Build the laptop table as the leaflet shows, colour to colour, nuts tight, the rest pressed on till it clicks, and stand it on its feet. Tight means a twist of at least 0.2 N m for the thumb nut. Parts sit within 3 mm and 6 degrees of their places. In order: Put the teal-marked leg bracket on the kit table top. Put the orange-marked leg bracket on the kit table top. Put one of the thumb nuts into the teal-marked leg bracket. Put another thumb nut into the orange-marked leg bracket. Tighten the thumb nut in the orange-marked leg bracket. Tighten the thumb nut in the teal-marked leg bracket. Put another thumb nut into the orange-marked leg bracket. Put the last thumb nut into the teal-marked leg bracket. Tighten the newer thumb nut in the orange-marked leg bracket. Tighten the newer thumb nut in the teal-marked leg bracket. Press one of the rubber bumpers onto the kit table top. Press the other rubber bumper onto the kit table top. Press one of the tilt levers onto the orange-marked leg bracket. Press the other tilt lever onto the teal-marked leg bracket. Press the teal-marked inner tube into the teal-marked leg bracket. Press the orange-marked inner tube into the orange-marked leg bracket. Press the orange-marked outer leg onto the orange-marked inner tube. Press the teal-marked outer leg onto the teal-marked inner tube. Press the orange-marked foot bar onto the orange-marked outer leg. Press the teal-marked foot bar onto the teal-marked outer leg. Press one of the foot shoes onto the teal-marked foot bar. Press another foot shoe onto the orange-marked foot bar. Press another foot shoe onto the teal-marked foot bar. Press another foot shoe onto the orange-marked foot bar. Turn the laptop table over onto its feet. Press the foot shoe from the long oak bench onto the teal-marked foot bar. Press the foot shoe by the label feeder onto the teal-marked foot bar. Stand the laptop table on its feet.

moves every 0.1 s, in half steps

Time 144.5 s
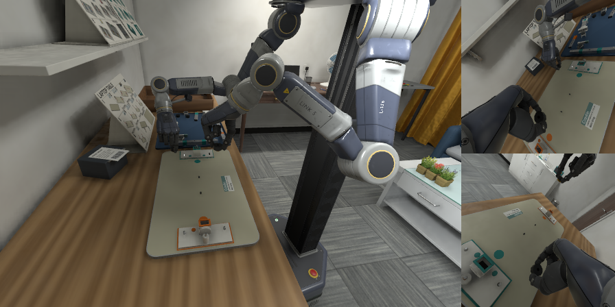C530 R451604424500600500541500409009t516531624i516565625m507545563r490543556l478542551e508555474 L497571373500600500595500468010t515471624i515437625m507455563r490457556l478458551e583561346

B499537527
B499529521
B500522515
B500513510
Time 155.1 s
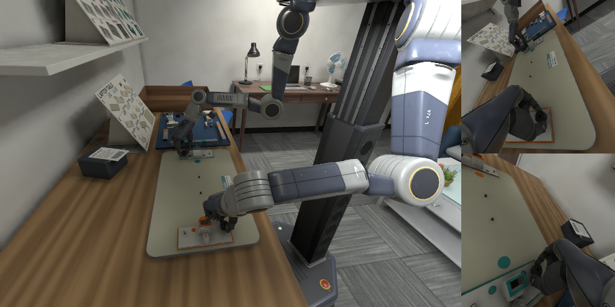C530 R457617443501600500435501424009t514530623i516564625m507544563r490541557l478541552e549568461 L502616347500600500552500414010t515470624i516436626m507455563r490459557l478459551e586558329

R503500502501588503500 L504502497500588500500t500494498i501510497
R503500502501580503500r499501499 L504502497500582500500
R503500502502576501500 L502504497501576498500
R503500499503576499500 L502502497500574500500t499490498i502513496
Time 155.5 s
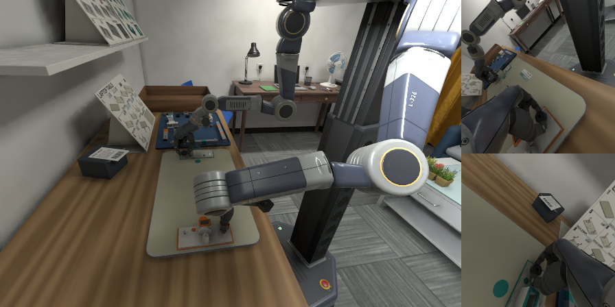C530 R457617443500600499401500487009t516530624i516565625m507545563r490542556l478541551e559568460 L502616348500600501482501402011t515471624i515436625m507455563r490457556l478459551e567548323

R503500499501576498500 L504502497500576500500t500486496i503518494e421456511
R503500499500576500500 L504502497498578499500
R502500501502564501500t502508498i501490498 L502502497498566499500t500491498i501511497e435462526
R502498501502534501500t500501500i500498500 L502502497500534500500t500499500i500502500
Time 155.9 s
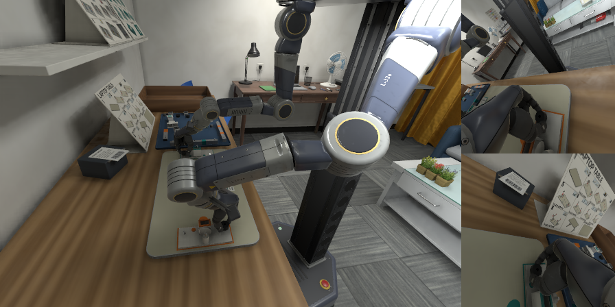C530 R457617443500600499409500541009t516530624i516564625m507545563r490542556l478541551e556568461 L503617348500600500433501426010t515471624i516437625m507455563r490457556l478459551e552540327

R503498502503510499500t500499500i500501500 L502502497500510500500t500502500i500499500
Rt500498500i500503500 Lt500503500i500498500
R501500498t499498500i500503500 Lt500504500i500497500
hold
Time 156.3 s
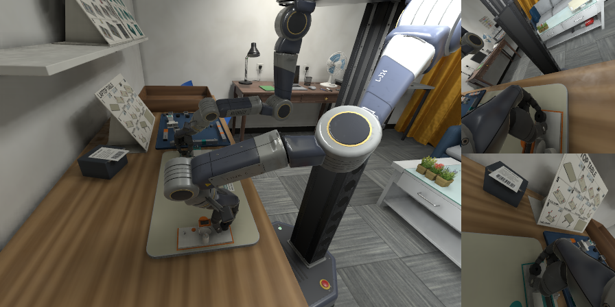C530 R457617443500600500411500545013t516528624i516567625m507545563r490542556l478541551e555568461 L502617347500600501430501429015t515474624i515433626m507455563r490457556l478459551e551539327

Rt500498500m500499503r500499502l500499502
Rt500498500i500501500m500500506r501497503l501497503
Rt500498500m500499507r500499506l501498505 Li500499500m500501504r500500503l500500502
Rm500500506r500500504 Lm500501506r500501504l500501503
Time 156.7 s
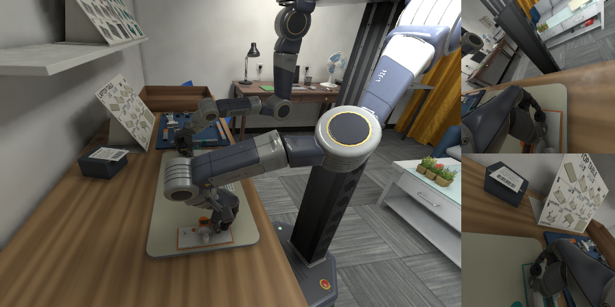C530 R457617443500600500411500545015t515526624i516569626m507544567r490540559l479539554e555568461 L502617347500600500430501429017t515475624i515432626m507455563r490457556l478459551e551539327

R502498501500488500500t499498501i499501500m500500502r500500503 L503496502500488500500t500501500m500500506r500502507l501502506
R503494499500458500500m500500502r500500502l500500502 L503494502500458500500m500500506
R504488500500434500500t500499500m500500502r500500502 L503490499499432502500m499500505r499500503l500500503
R503488502500426500500r500500502l500500502 L504488500500424500500m500501504r500500502l500500502
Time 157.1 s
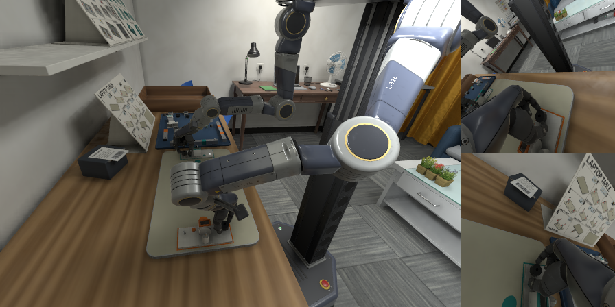C530 R457616443501600500402501517018t515524625i515570626m507543572r490540563l478539558e559568461 L502616347500600500454500411018t515476624i515431626m506456572r490459563l479460557e559543323

R502488501499424502500m500500502r500500502 L504490500500424500500m500500502r500500502e575534480
R501490503499422502500r500500502l500500502 L502490501500424500500e579534489
R500492504500420500500 L501492503500420500500r500501501l500500501e584540505
R501496503500416500500 L501496503500414500500e589548524
